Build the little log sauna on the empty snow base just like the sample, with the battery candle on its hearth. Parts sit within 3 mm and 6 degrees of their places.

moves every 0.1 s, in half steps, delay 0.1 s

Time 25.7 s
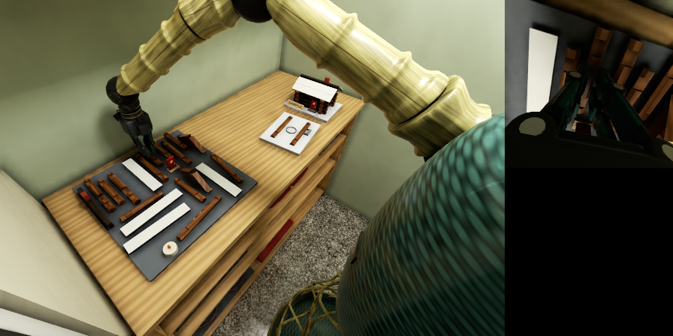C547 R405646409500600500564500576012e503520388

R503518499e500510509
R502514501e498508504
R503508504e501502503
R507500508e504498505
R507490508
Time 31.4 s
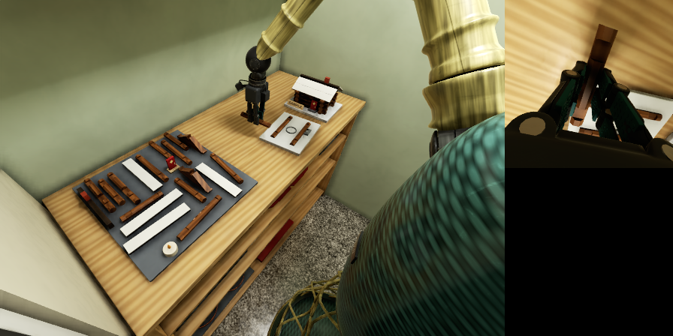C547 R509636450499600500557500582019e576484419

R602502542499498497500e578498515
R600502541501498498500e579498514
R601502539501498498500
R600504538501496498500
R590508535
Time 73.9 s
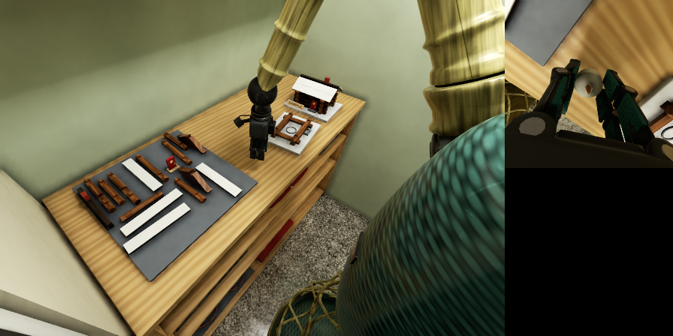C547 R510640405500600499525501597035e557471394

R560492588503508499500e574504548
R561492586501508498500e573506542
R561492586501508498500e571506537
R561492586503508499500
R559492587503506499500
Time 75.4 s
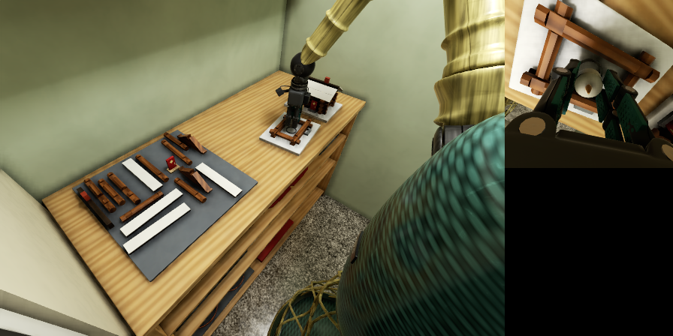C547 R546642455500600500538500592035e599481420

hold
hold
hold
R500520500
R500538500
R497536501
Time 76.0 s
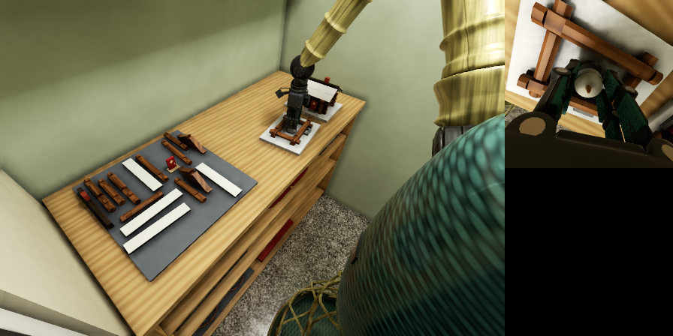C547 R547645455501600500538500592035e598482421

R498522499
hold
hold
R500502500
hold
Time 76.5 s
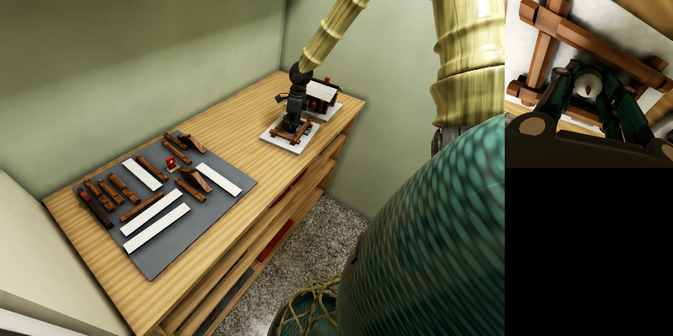C547 R546649455501600500538500592035e594485423

R500500500
hold
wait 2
R499498497500500500515
R499498497500500500507
hold
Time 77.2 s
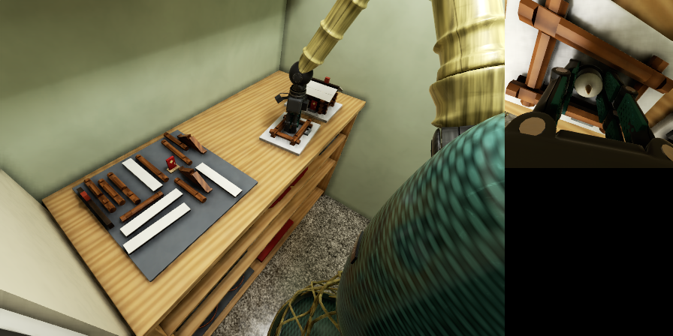C547 R546649455501600500538500592041e594485423

R500500500
R500498500
R500486500
R498470499
R487456486502502501500
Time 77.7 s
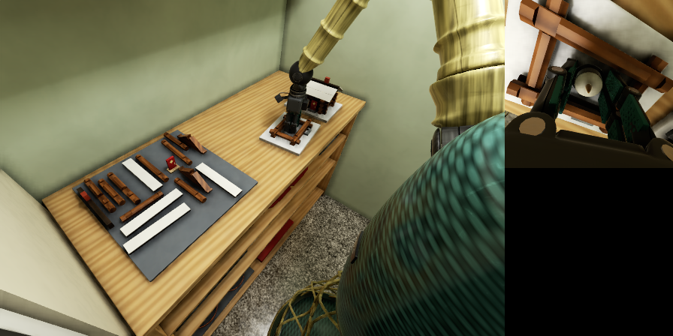C547 R546648455500600500538500592042e595485423

R472452472500504500500
R447460454500504500500
R427474437500506500497
R418488428500506500507e428482465
R415494424500506500500
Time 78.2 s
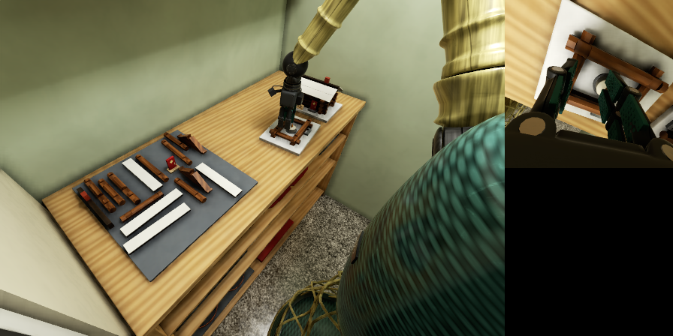C547 R536638446500600500542500591041e589476414

R417496425499506502500
R417496425497506501500
R414496426497506501500
R414498426499508502497
R415498424499508502507
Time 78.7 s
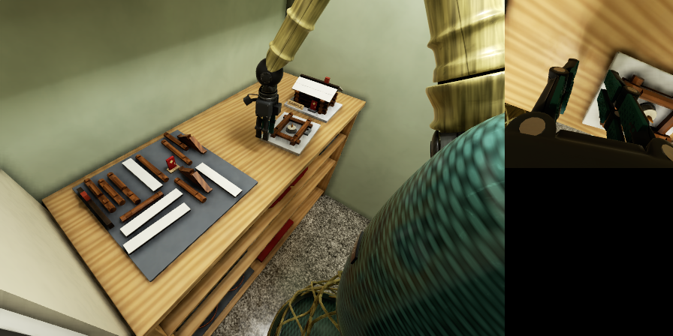C547 R511637424501600500547500588039e562473400

R415496424499506502500e437502461
R416496427499506502500e442502461
R416496427499506502500e439504457
R414496426499506502500e441506453
R415496424499506502496
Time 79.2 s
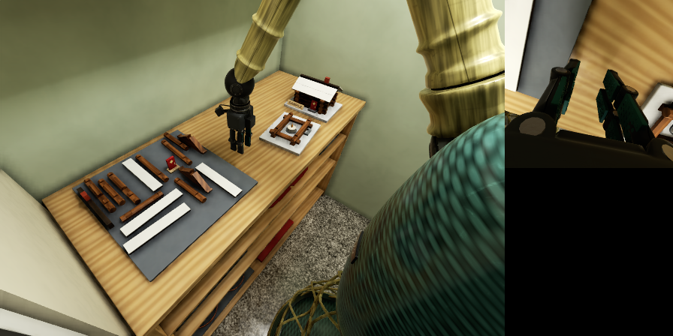C547 R490636406500600500552500585036e547474390

R416496427499506502500
R416496427499506502500
R416498427500506500500
R418498428500506500500
R426498434499506502500
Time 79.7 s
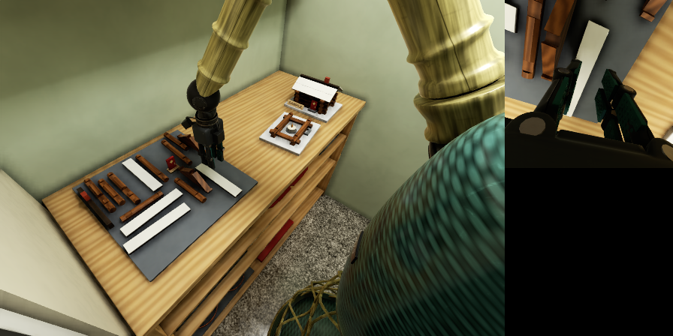C547 R467636386500600500557500582032e531476374

R436500444497506501500
R451504456497504501503e472516481
R459508465499504502503e476516485
R474512477499502502496
R487514486
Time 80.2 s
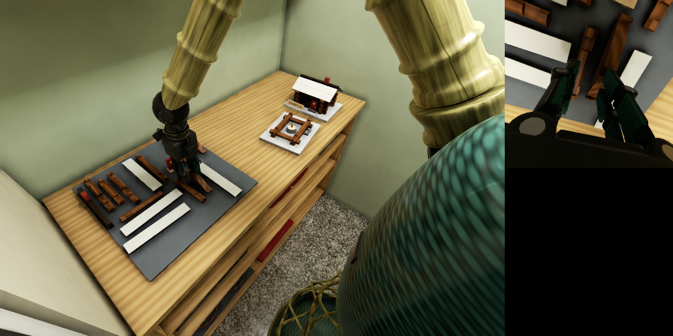C547 R451637372500600499561500579035e521481365

R494510495
hold
hold
hold
hold
R500510500502500501494
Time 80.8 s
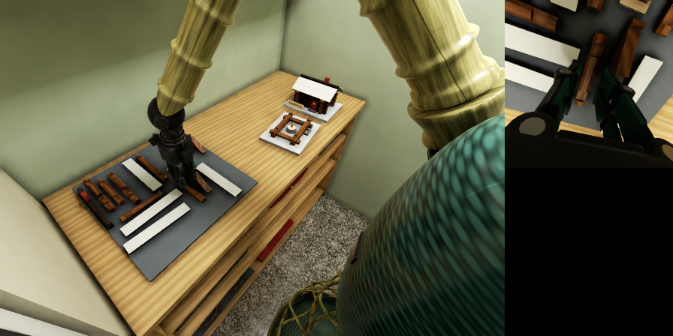C547 R449639370500600499561501579030e519482365

R500522500503502499493
R500536500
R499546502
R499546502
R500538500
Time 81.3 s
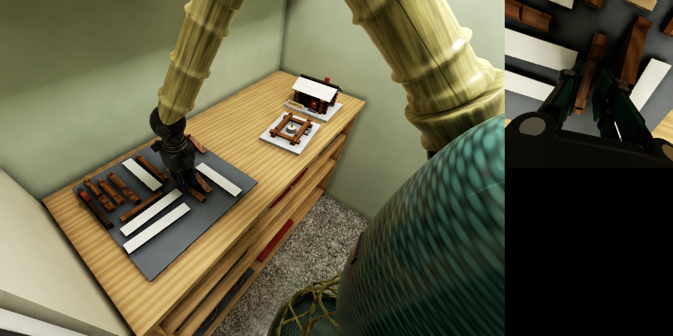C547 R449646370500600500562500578023e514487364

R501526498
R501518498
hold
R500502500
R500500500500500500503
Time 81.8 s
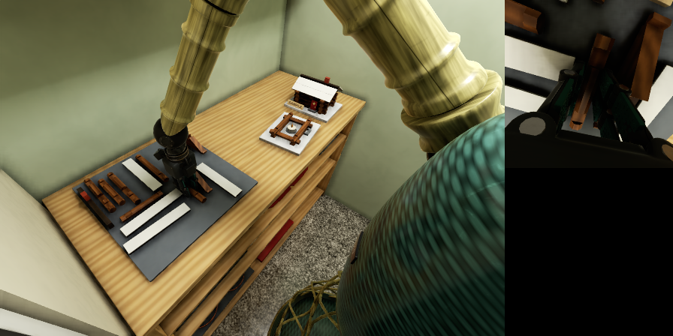C547 R449653370500600500562500578023e510491364

hold
hold
R501498498500500500485
R501498498
hold
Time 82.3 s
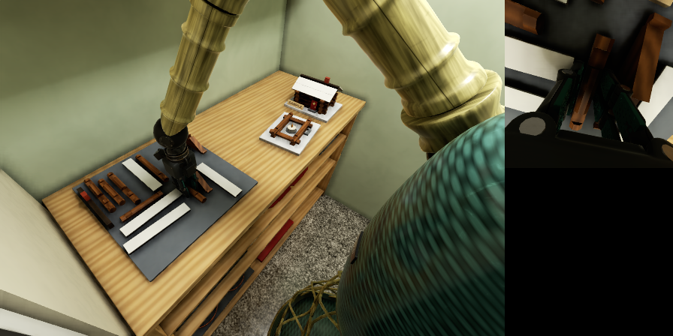C547 R449653370500600500562500578022e510491364

hold
hold
hold
R500484500
R502462501
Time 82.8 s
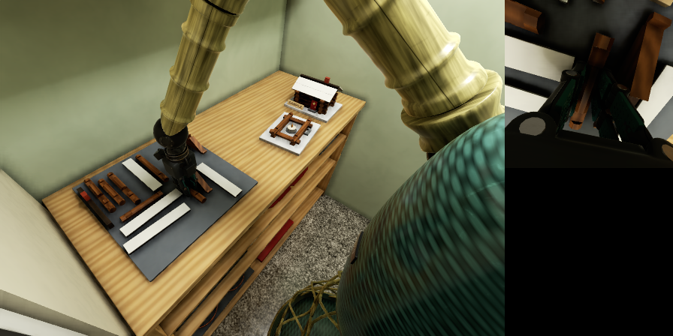C547 R449653370501600500562500578019e510491364

R506434505
R516420513
R535428532
R558450553500498500500
R571476568e562472555
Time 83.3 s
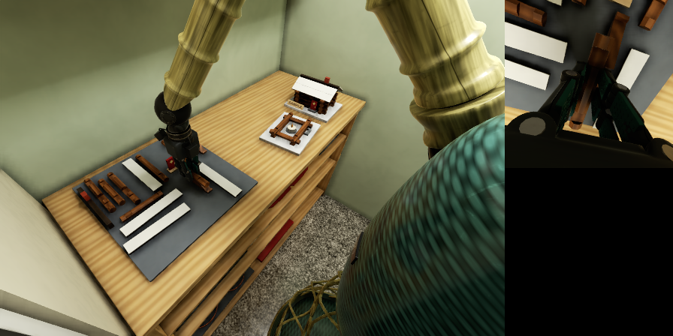C547 R454635375500600500562500579019e521480365

R577492574498498499500e556482561
R580502575499498497500e552488556
R578502575501498498500
R578504575
R580504575500498500500
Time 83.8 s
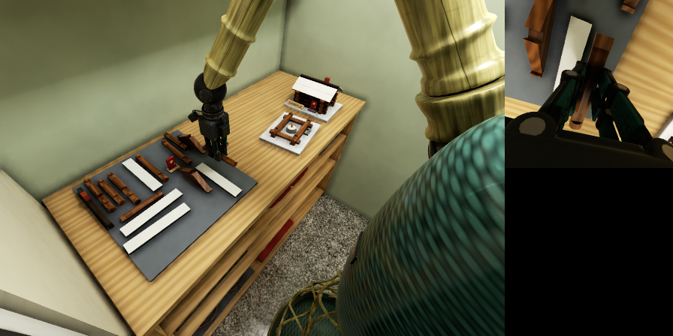C547 R477634397500600500560501580019e540474383

R579504577
R579504577501498498500
R578504575
R579502573503498499500
R578502575503496499500e565500547
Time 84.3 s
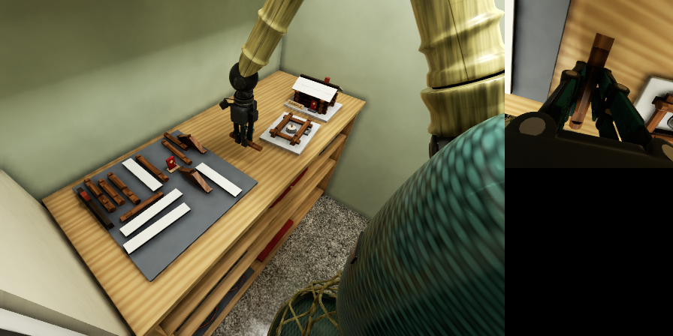C547 R499635418500600500559501581019e557473396

R580504575e568504551
R579504577e566506546
R578504575500498500500e565506540
R578502575e567508537
R578502575501498498500e569510536
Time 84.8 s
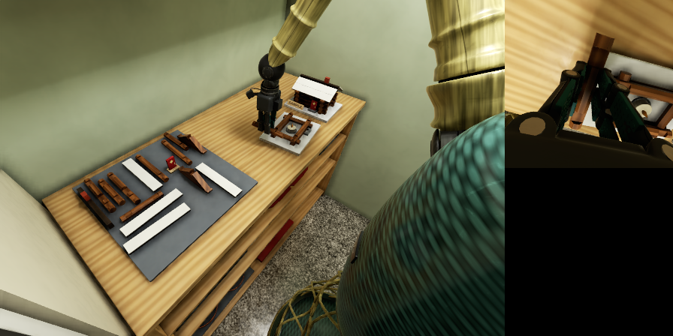C547 R519636436499600499557501582019e573475407

R578504575501498498500
R578504576
R577502574501498498500
R572502569
R564504563
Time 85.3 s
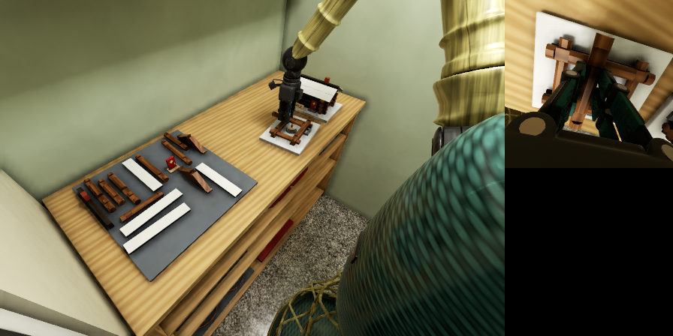C547 R540637457500600499555501583019e593479417

R556506554503498499500e550518521
R543508543e540518518
R534510531e525516513
R520510522e511512510
R510512512e500510509
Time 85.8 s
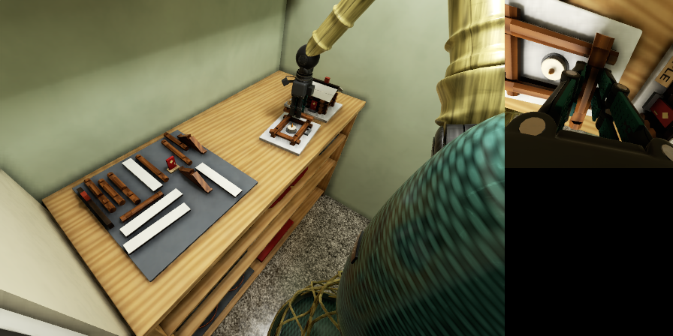C547 R553640469500600500555500584019e606484423

Re495506506
hold
R501498498
hold
hold
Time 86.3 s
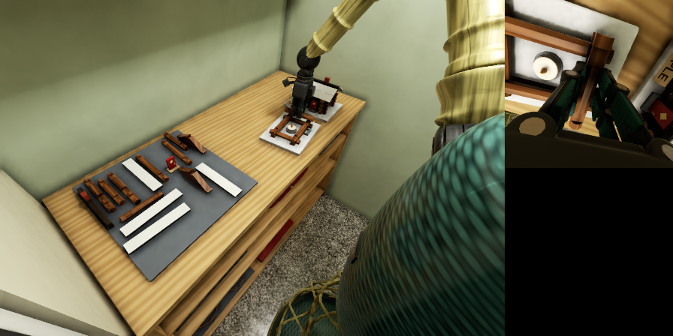C547 R554641470500600500555500584019e606485424

hold
R499504497498498499500
R497508496
R498512499500498500500
R500516500
R501516498
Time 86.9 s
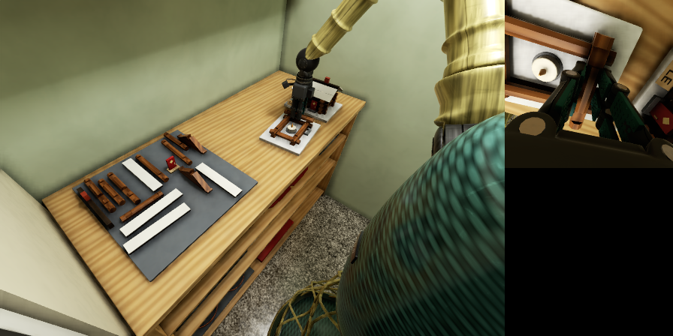C547 R554644470500600499553500585019e606486425

R501510498
R498504499502502501500
hold
hold
hold
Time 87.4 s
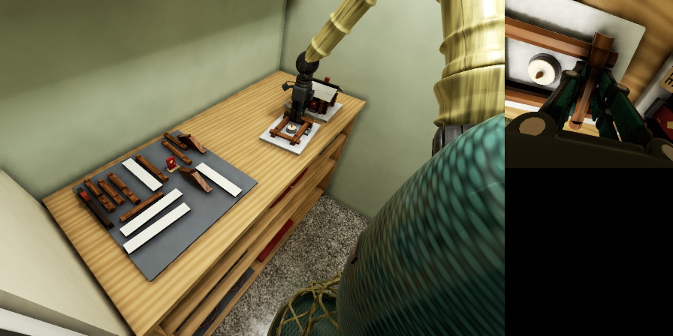C547 R554646470500600500554500584019e604487426

R501500498500500500515
R501500498500500500506
hold
hold
R500490500
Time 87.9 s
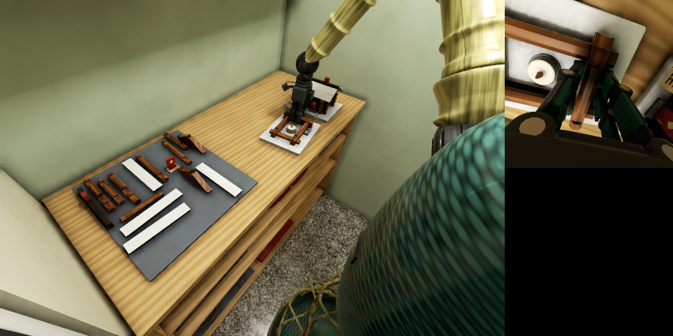C547 R554646470500600500554500584025e604487426

R500474500
R487462491
R465458475
R440466460
R418478449498502499500
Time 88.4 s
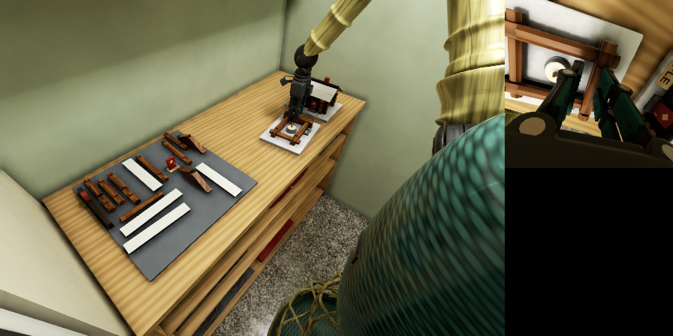C547 R547637465500600500554500584025e601481421

R408490443498504499503
R405496440500502500503e425492479
R405498440499502502494
R405496440499502502500
R405496440
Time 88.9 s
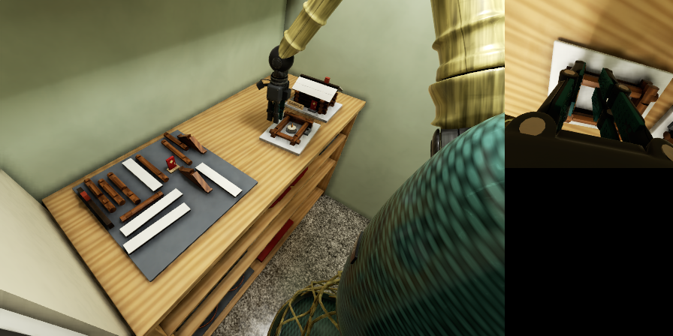C547 R524636451500600500556500583022e585479416

R403498439500502500500
R403498439499504502500
R405498440
R406496442499502502503e434504470
R404496441e433506468
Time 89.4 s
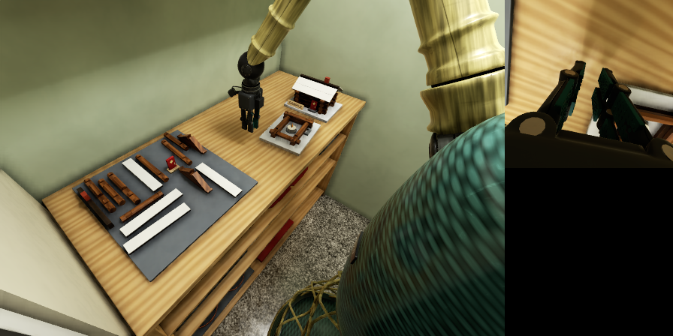C547 R498636435501600500558500582022e562479407

R405498440500502500495e434508466
R405498440e435510464
R404498441501504503500e438512463
R407498440
R407498440499502502500
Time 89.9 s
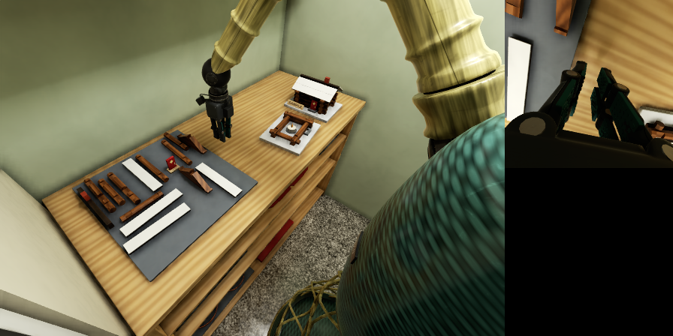C547 R470635417500600500560500580019e540482394

R404496441
R404498441500502500500
R405498440500502500503
R405498440499502502497
R407498440501502503500
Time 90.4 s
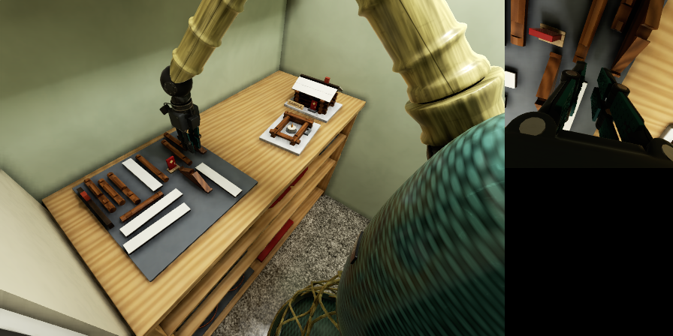C547 R446635402501600500561500579021e526487385

R407498440501504503495e448530462
R405498440e449534464
R404498441
R406498442500502500500
R407500440
